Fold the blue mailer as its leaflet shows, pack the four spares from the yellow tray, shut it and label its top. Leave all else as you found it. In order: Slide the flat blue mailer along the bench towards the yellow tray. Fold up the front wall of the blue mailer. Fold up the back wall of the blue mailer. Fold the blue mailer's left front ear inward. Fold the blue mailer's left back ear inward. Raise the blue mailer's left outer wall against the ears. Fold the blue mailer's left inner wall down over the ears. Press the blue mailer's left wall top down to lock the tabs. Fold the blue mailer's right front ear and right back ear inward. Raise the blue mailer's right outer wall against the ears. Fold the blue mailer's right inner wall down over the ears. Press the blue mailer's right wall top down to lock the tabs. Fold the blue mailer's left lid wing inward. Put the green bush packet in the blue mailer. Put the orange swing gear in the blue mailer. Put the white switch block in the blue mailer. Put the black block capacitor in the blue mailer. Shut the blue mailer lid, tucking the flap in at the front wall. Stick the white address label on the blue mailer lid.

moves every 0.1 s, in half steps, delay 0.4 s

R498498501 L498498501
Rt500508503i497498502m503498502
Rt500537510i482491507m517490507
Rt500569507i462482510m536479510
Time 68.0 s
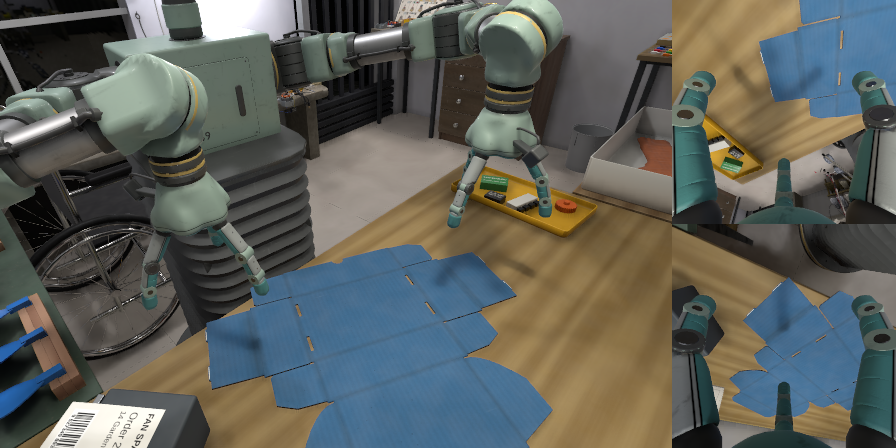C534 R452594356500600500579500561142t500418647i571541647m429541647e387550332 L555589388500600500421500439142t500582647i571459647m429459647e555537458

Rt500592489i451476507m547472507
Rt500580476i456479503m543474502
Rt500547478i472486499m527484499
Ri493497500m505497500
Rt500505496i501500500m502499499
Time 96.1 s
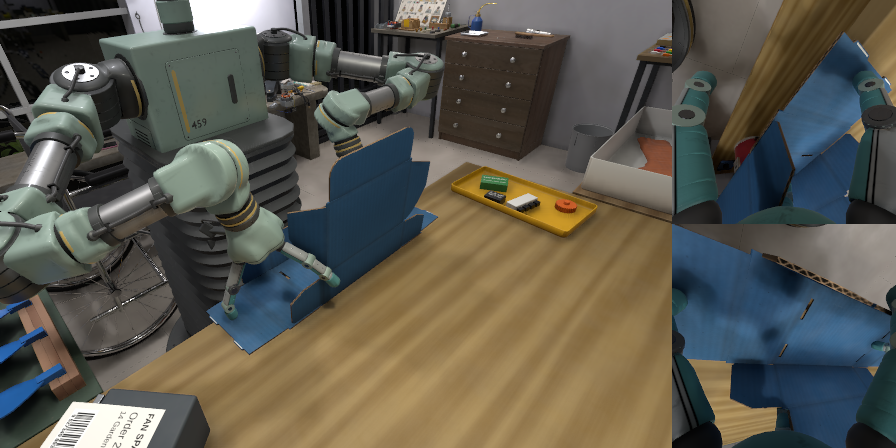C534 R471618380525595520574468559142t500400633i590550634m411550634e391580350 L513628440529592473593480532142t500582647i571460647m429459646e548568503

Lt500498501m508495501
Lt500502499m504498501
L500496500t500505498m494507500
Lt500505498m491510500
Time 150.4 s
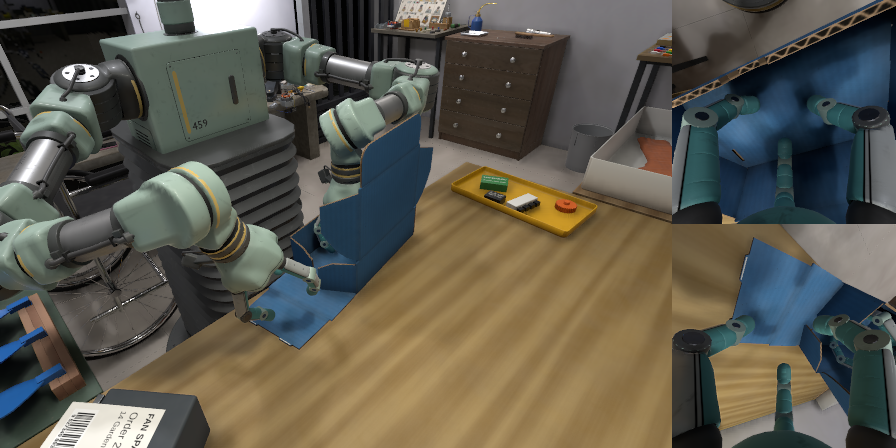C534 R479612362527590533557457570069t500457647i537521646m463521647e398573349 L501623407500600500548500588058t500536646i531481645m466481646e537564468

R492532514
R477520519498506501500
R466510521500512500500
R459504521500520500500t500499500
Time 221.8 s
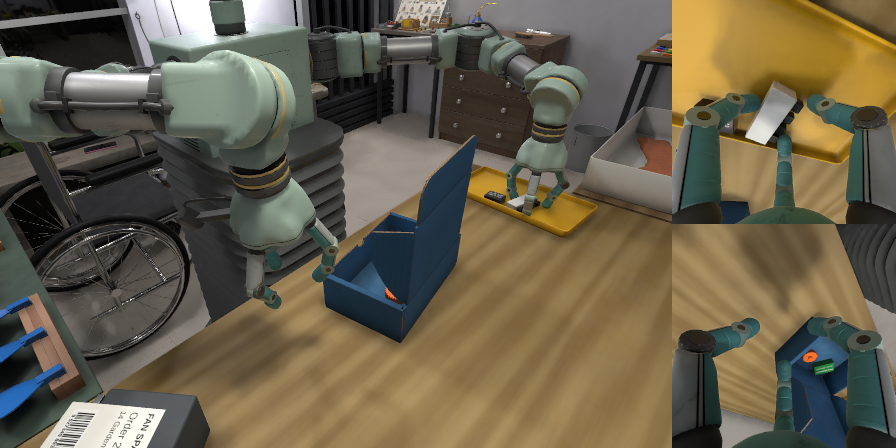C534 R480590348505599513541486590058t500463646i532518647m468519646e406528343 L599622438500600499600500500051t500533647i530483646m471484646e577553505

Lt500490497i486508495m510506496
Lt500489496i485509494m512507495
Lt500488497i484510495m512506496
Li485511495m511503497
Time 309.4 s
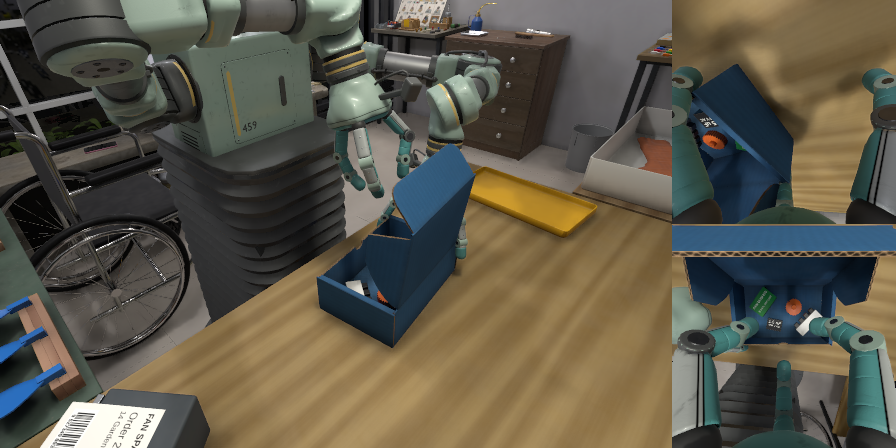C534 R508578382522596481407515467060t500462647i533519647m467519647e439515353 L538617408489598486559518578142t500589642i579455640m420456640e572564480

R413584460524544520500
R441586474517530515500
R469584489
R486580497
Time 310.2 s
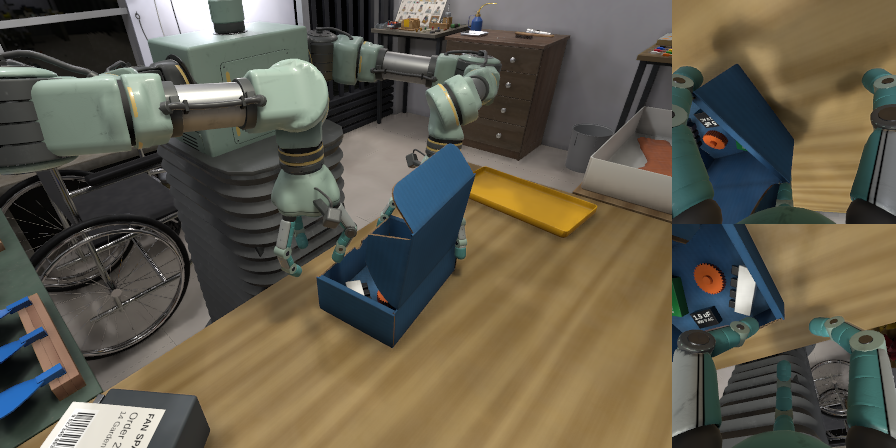C534 R485605372500600500400500507060t500462647i533519647m467519647e422535342 L538617407490598486560518578142t500589642i579456640m420456640e572564480

R502554499
R502544499
R505532497
R508522495
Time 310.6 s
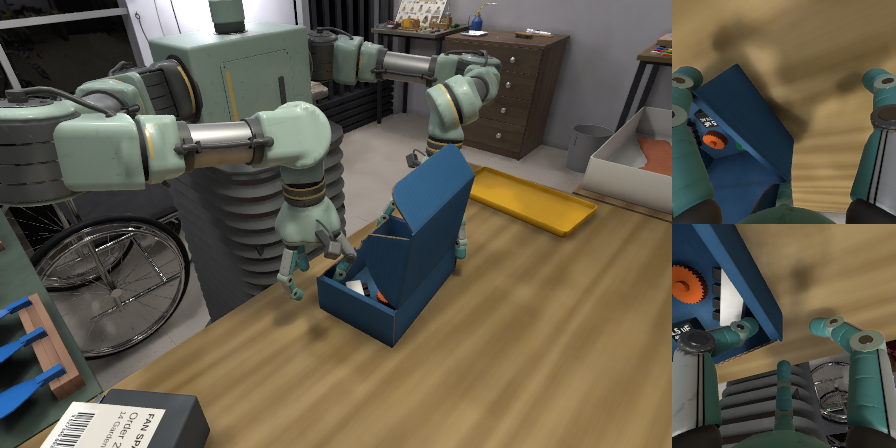C534 R485615371500600500400500507060t500462647i533519647m467519647e424542341 L538617407490598486560518578142t500589642i579456640m420456640e572564480

R513512494
R517504494
R519500500
R521498503
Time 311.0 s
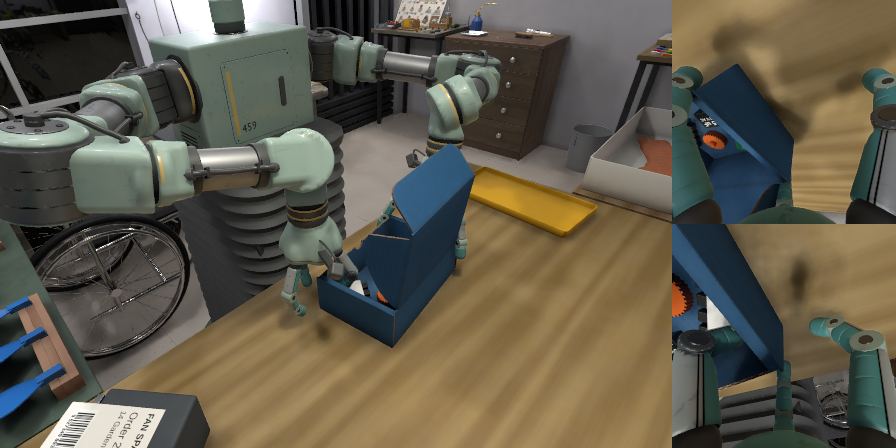C534 R486621371500600500400500507060t500462647i533519647m467519647e425546340 L538617407490598486560518578142t500589642i579456640m420456640e572564480

R520496509
R519494507
R506484506
R495468503
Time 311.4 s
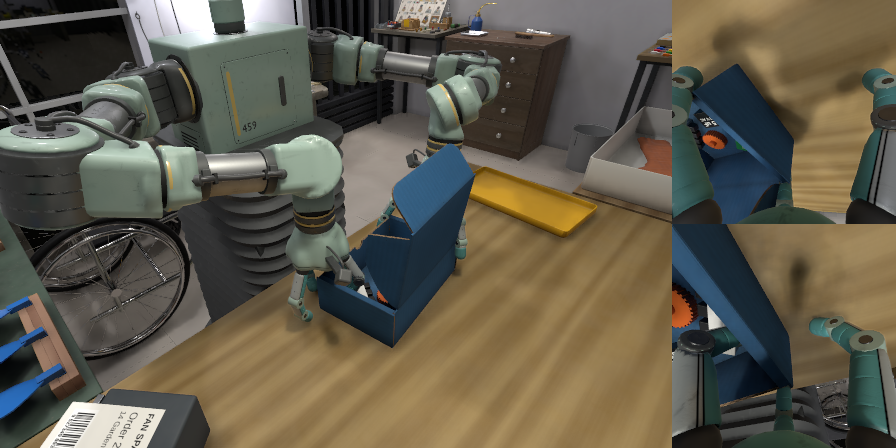C534 R489622370500600500400500507060t500462647i533519647m467519647e427547341 L538617407490598486560518578142t500589642i579456640m420456640e572564480

R489442502
R488418503
R491402501
R496396505499498498500
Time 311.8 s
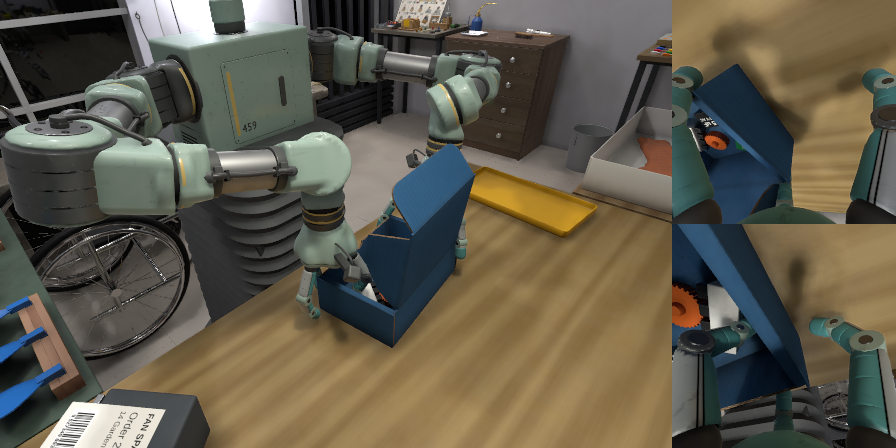C534 R491620371500600499400500507060t500462647i533519647m467519647e429546341 L538617408489598486560518578142t500589642i579456640m420456640e572564480

R512392516494488494500
R531388530489476490500
R551386543481464486500
R564386552477458482500
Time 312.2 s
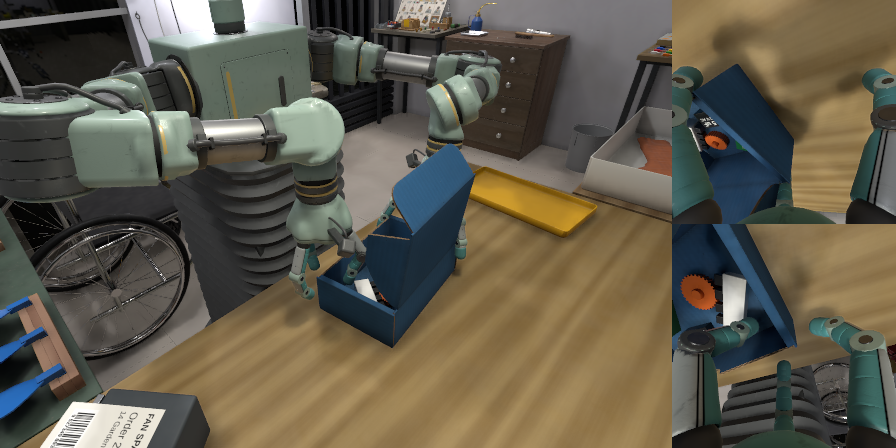C534 R489607371500600499400500507060t500462647i533519647m467519647e426538342 L538617408490598486560518578142t500589642i579456640m420456640e572564480

R570388558476454480500
R570392558476454480500
R564402552478456481500
R553416542480464484500
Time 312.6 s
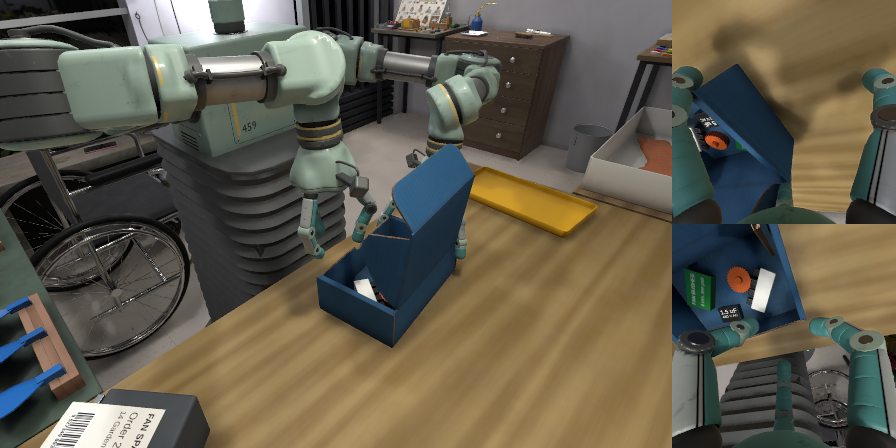C534 R498587377510599490401508487060t500462647i533519647m467519647e431525346 L538617408489598486560518578142t500589642i579456640m420456640e572564480

R534444528488476489500
hold
R506488506
R500494500499498498500
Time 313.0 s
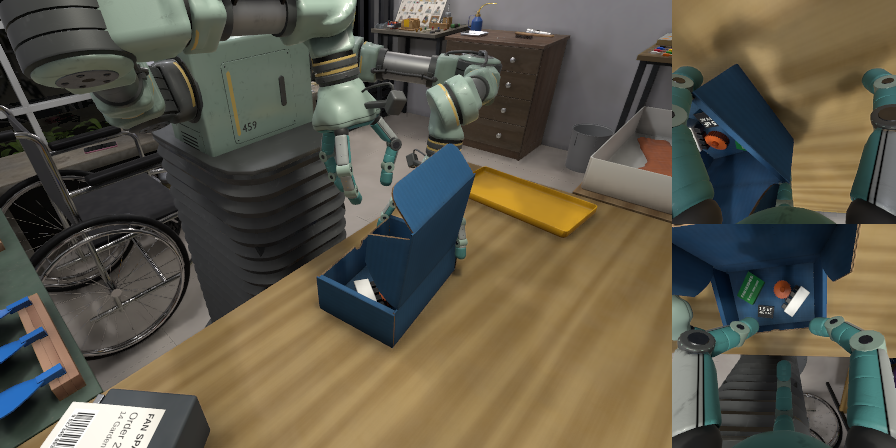C534 R507573384521596483407514465060t500462647i533519647m467519647e438514353 L538617408489598486559518578142t500589642i579456640m420456640e572564480

hold
R498498501
hold
hold
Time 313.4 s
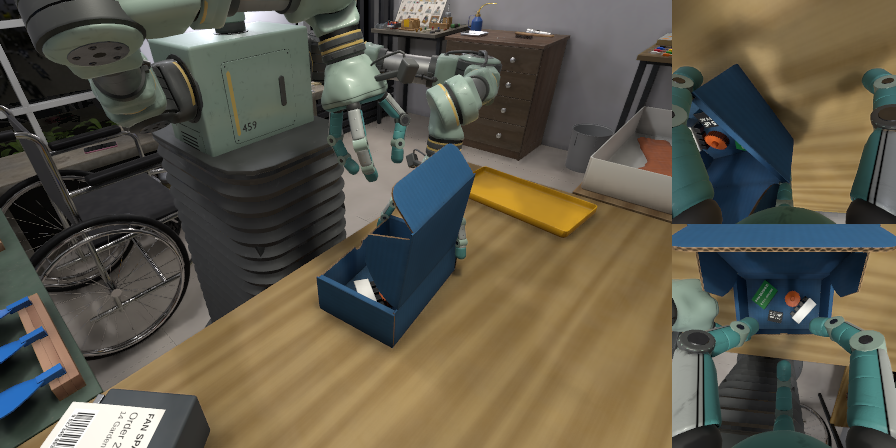C534 R510569386525595481410515460060t500462647i533519647m467519647e439511355 L538617408490598486559518578142t500589642i579456640m420456640e572564480

hold
hold
hold
hold
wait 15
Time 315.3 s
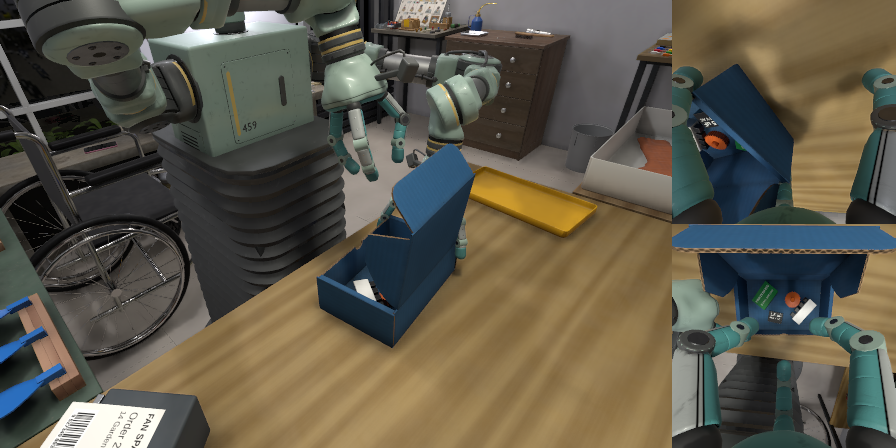C534 R510569386525595481410516460060t500462647i533519647m467519647e439511355 L538617408490598486559518578142t500589642i579456640m420456640e572564480

hold
hold
hold
hold
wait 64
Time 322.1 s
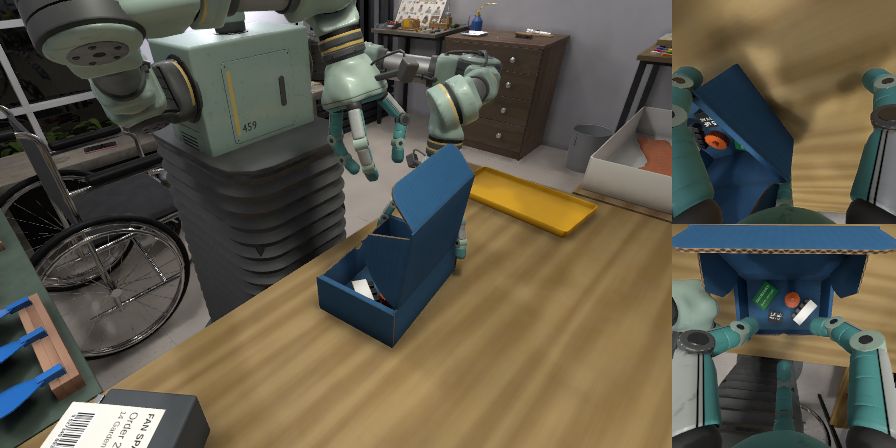C534 R510569386525595481410516460060t500462647i533519647m467519647e439511355 L538617408489598486560518578142t500589642i579456640m420456640e572564480

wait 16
R509468492502500503500
R524438482505500508500
R549416465509500511500
R571414448511500514500
R592436432511500514500
R605460422511500514500
R603488423512500516500
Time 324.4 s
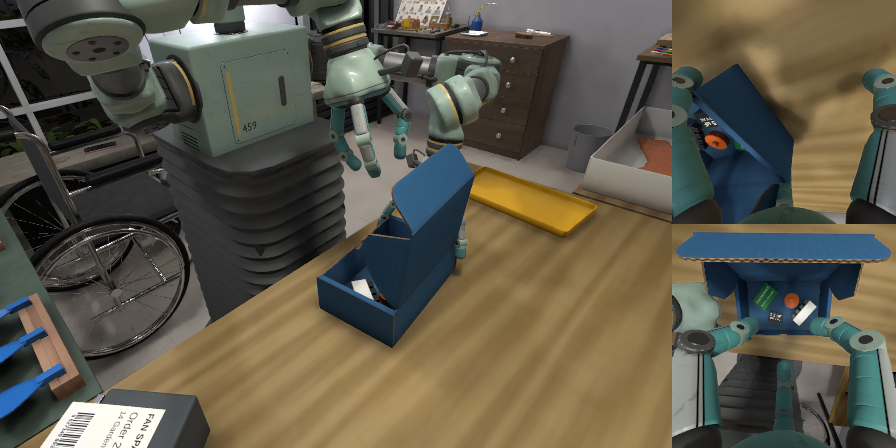C534 R512564384523596482409514460060t500462647i533519647m467519647e440508358 L538617408490598486560518578142t500589642i579456640m420456640e572564480

R593508430512500516500
R563512450509500514500
R533508474504500507500
hold
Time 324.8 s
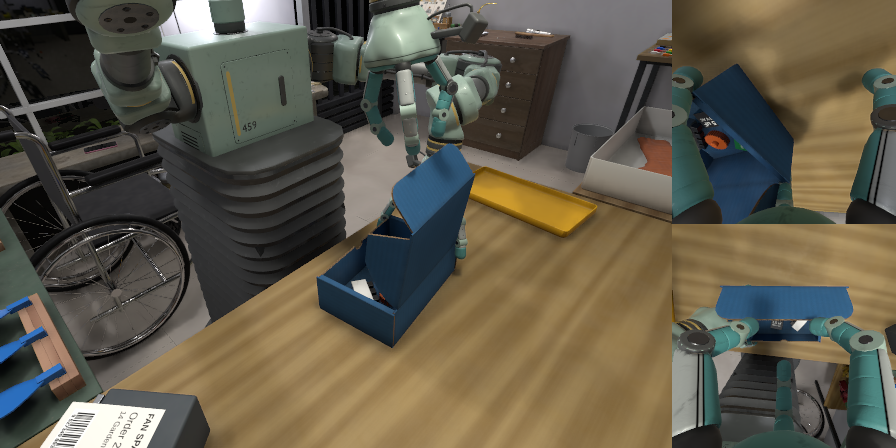C534 R528555372513599490408508461060t500462647i533519647m467519647e452506365 L538617408490598486560518578142t500589642i579456640m420456640e572564480

hold
hold
R497498499
hold
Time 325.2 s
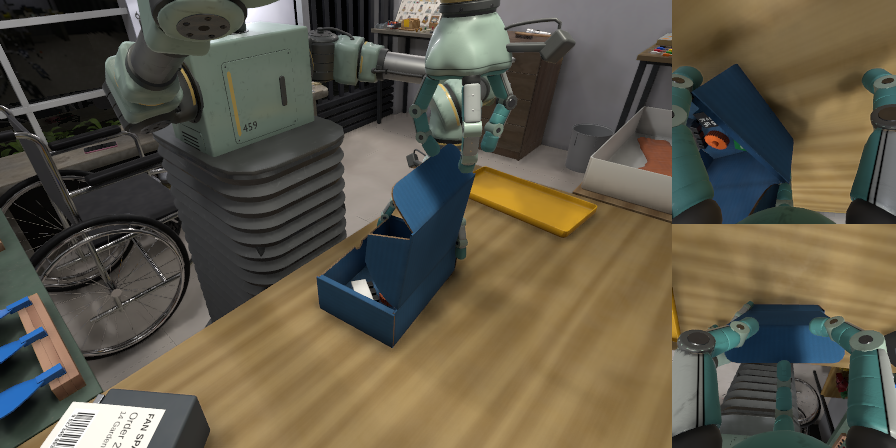C534 R537557366507600495408504461060t500462647i533519647m467519647e463509372 L538617408489598486560518578142t500589642i579456640m420456640e572564480

hold
hold
hold
hold
hold
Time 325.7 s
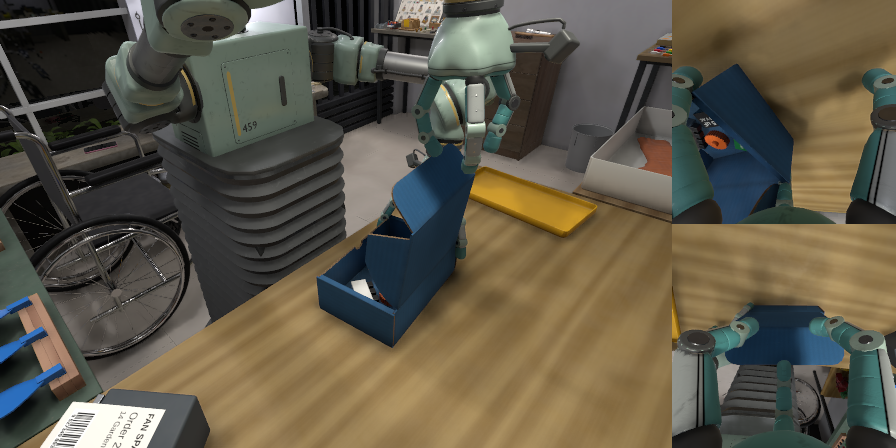C534 R537556366507600494408504461060t500462647i533519647m467519647e463509372 L538617408490598486559518578142t500589642i579456640m420456640e572564480

hold
hold
hold
hold
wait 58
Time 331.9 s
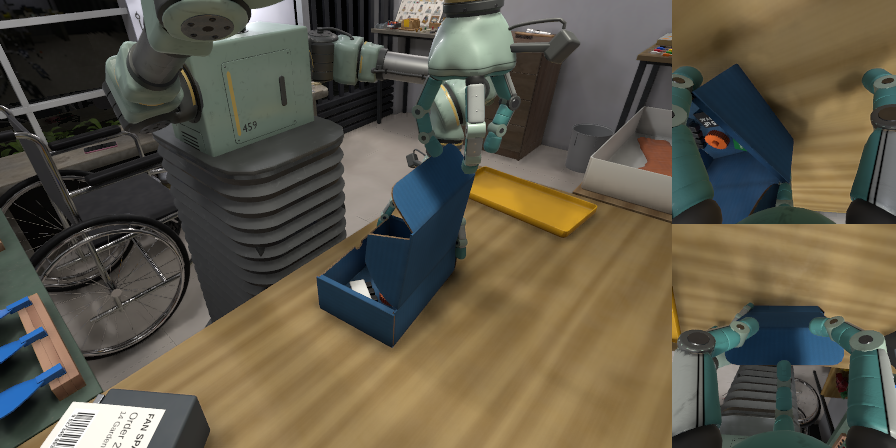C534 R537556366507600494408504461060t500462647i533519647m467519647e463509372 L538617408489598486560518578142t500589642i579456640m420456640e572564480

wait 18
R497522499501500502500
R496542500502502503500
R480550513
R461538527
R443526541
R435522546
R436526548
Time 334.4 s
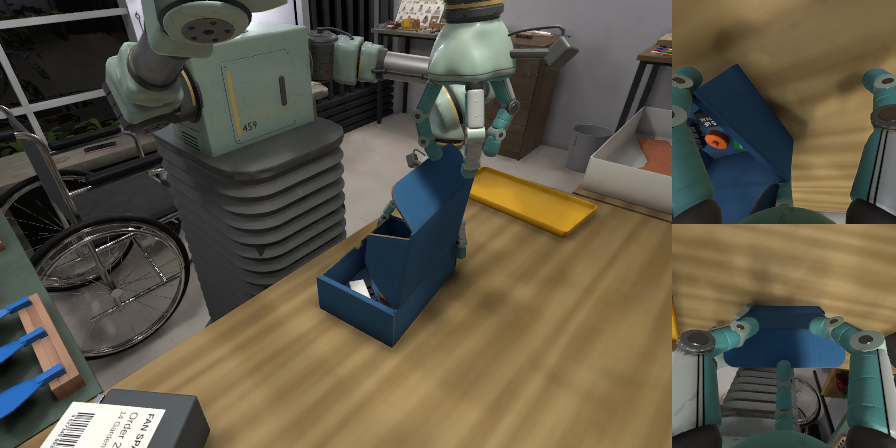C534 R536562366506600495408503462060t500462647i533519647m467519647e463512370 L538617408489598486559518578142t500589642i579456640m420456640e572564480

R439532546
R442538544
R443544541
R448550538
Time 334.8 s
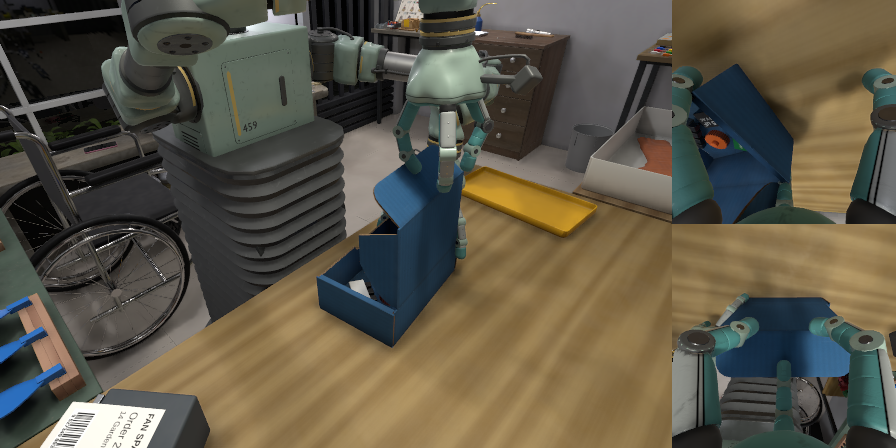C534 R527566373506600495408503462060t500462647i533519647m467519647e454512363 L538617408490598486559518578142t500589642i579456640m420456640e572564480

R453556534499500498500
R458558531489500486500
R462558526476500470500
R469562522470500460500
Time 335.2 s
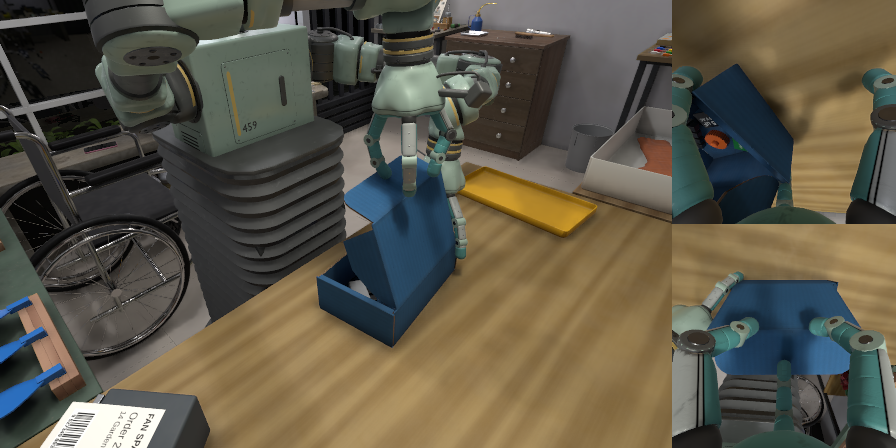C534 R520572379506600495408503462060t500462647i533519647m467519647e449515358 L538617408489598486559518578142t500589642i579456640m420456640e572564480

R477566517472500459500
R488570510480498468500
R494566506486498478500
R497560502488500484500
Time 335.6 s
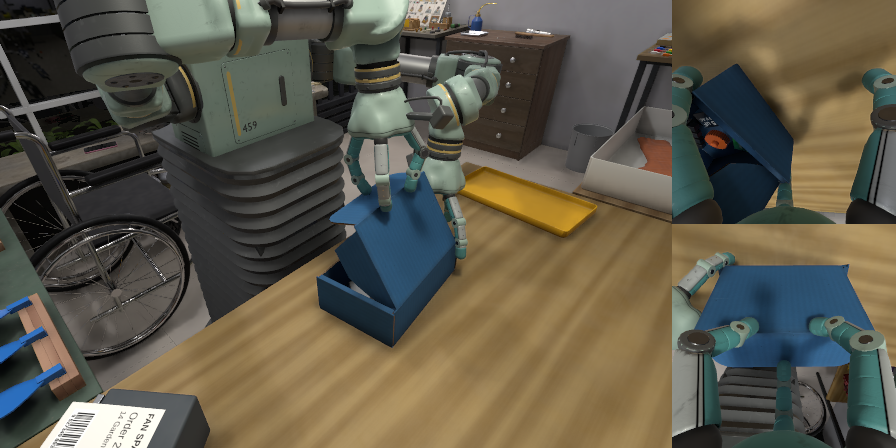C534 R513582383518597485408511461061t500462647i533519647m466519647e444518354 L538617408489598486560518578142t500589642i579456640m420456640e572564480

R497552502487500482500
R493544504485500481500i499500500m503499500
R492538505484500479500
R493524504m505498500
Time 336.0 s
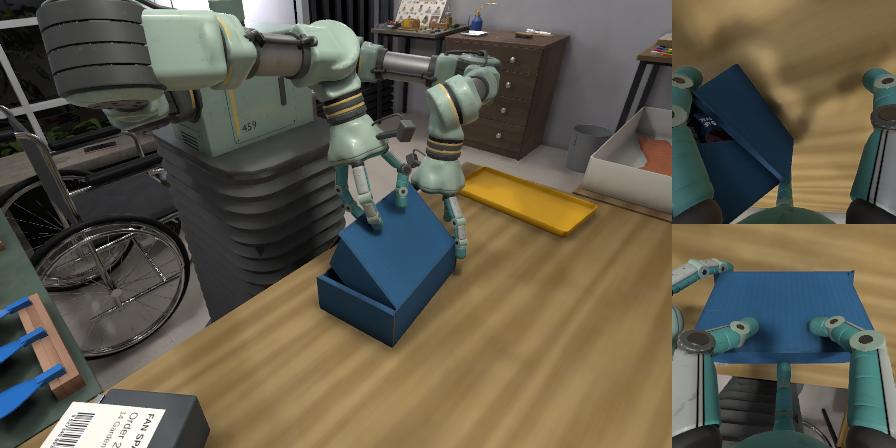C534 R512592384531592476411520459062t500462647i533519647m465520647e444524351 L538617408490598486559518578142t500589642i579456640m420456640e572564480

Rm506497499
R500504500498500497500
Rm507496499
Ri497501500m507495499
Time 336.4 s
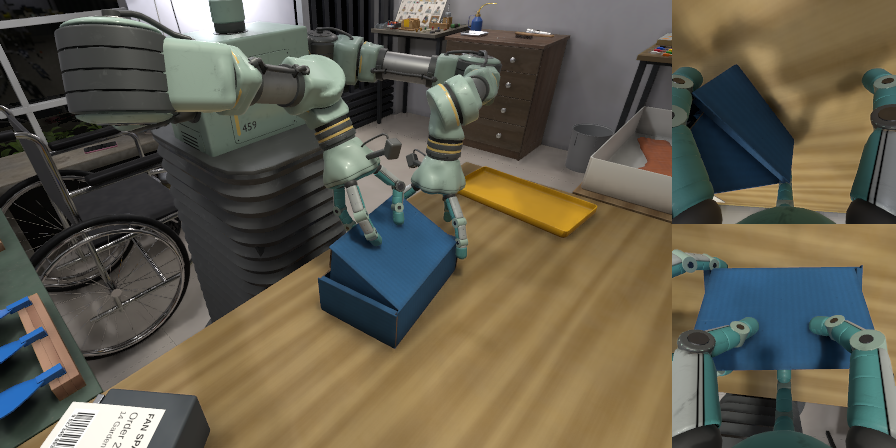C534 R511600385541586468413526457064t500462647i534518647m464521647e446527351 L538617408490598486559518579142t500589642i579455640m419456640e572564480

Rm508495499
Ri496501500
Rt500501500m509494498
hold
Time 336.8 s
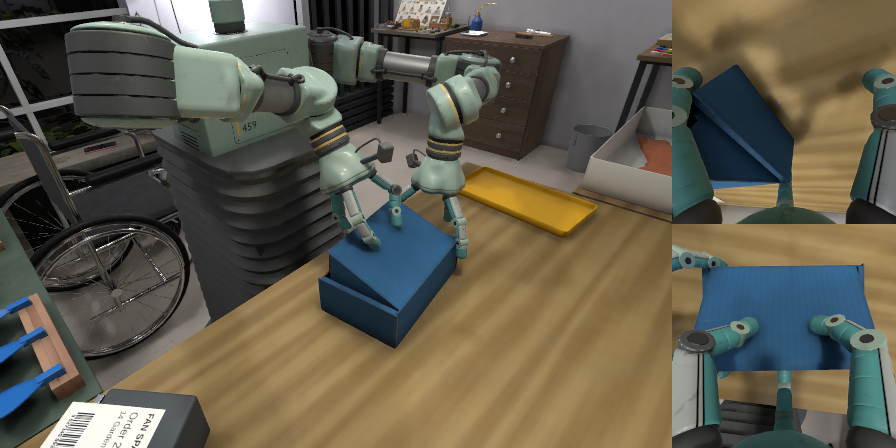C534 R511600385542585467414526457064t500462647i535518647m464521647e447528351 L538617408490598486559518579142t500589642i579455640m419456640e572564480

Ri495501500m509494498
Rm509494498
Rm510493498
Ri494502500
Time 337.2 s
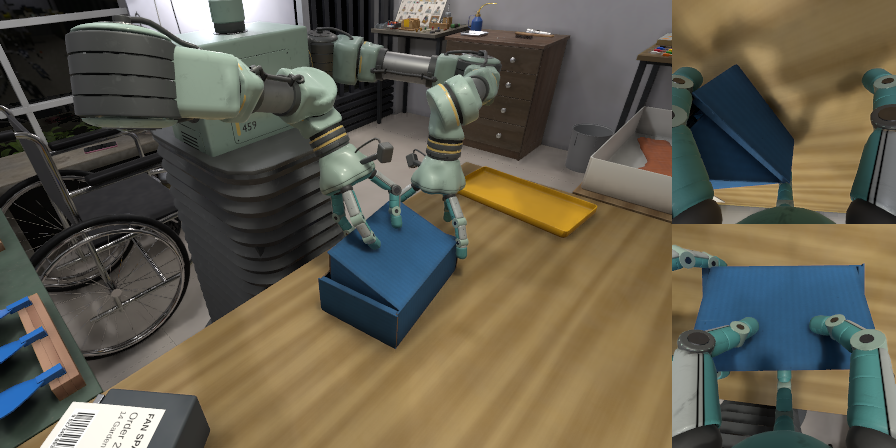C534 R511600385542585467414526457063t500462647i535519647m465521647e447528351 L538617408490598486559518579142t500589642i579455640m419456640e572564480

hold
Rm510493497
Rm511493497
Ri493502500
Rm511492497
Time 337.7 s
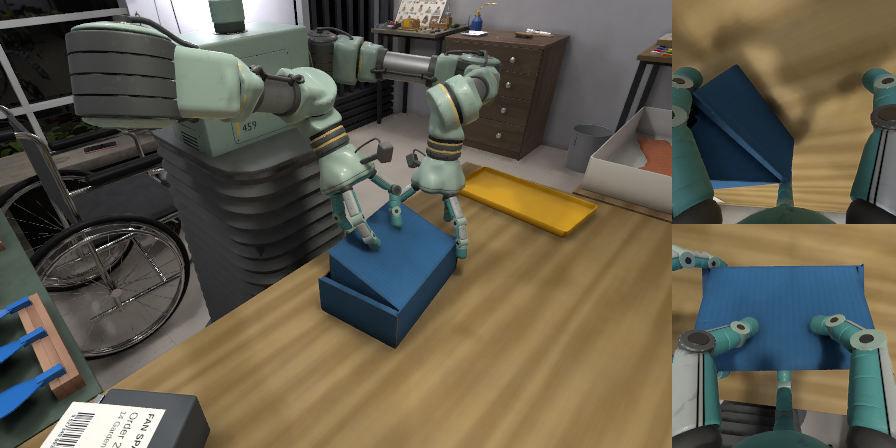C534 R511600385542584467414526457062t500462647i534519647m466520647e447528351 L538617408490598486559518579142t500589642i579455640m419456640e572564480

Ri493502499
Ri492502499
R500500500t500501499m511492496
hold
Rm511492496
Ri491503499
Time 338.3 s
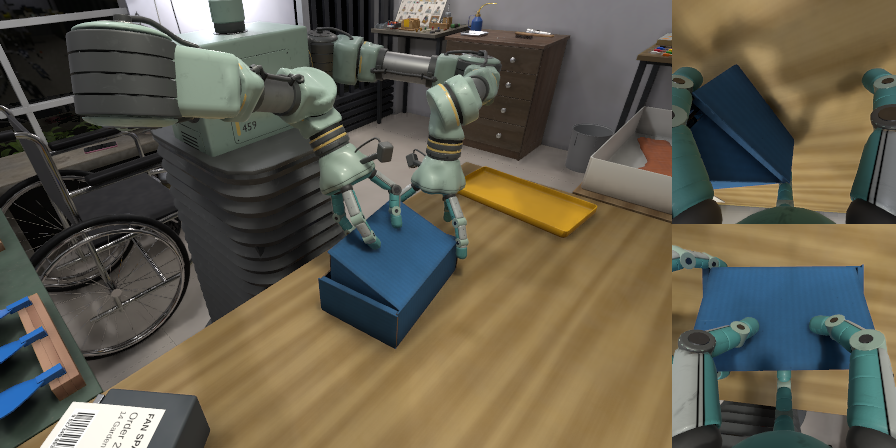C534 R511600385542584467414526457061t500462647i534519647m466520647e447527351 L538617408490598486559518579142t500589642i579455640m419456640e572564480

hold
R497500502504502502500 Li495502503m506501503
R490498506508502509500 Lt500504497i500499500m502498500
R482498513514502515500t500500501i490503499m511493497 Lt500509494i505496496m497495496
R476496518516500518500 Lt500511493i507495494m494494495
R474496519516500518500i490503499 Li506495495m494495495
R480496513t500501500i490503499 Li505496496m496497497
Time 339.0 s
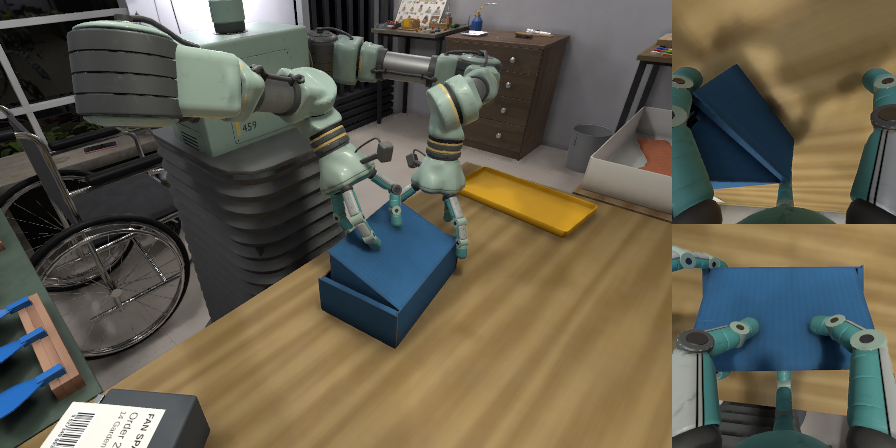C534 R511600385542585467414526457060t500462646i534519647m467518646e447527352 L538617408490598486559518579142t500589641i579455640m419456640e572564480

Rt500502500 Li503497497
R493498504m510496498
R497498502502500503500m510497498
Ri490501499
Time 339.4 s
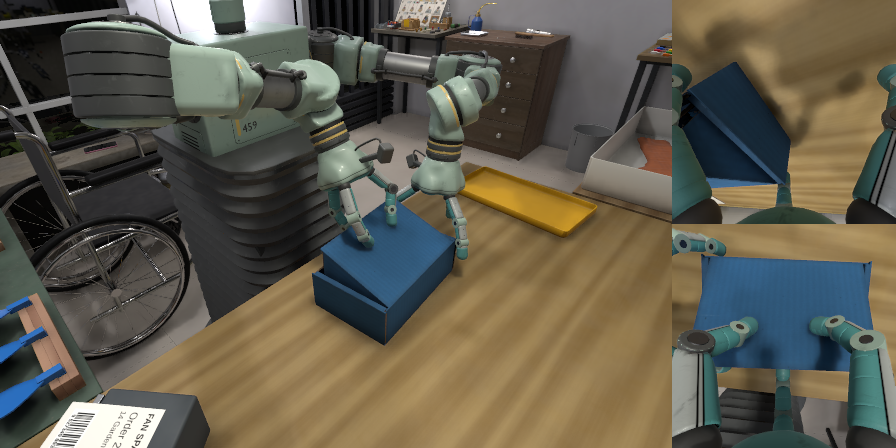C534 R507600388534590474411522459060t500461647i533520647m468517646e446527351 L538617408490598486560517578142t500600635i587450634m414450635e572564480

Rt500503499m510497497 Li501498499
Rm510498497
R494504502503500505500
R494508502504500507500 Li499499500
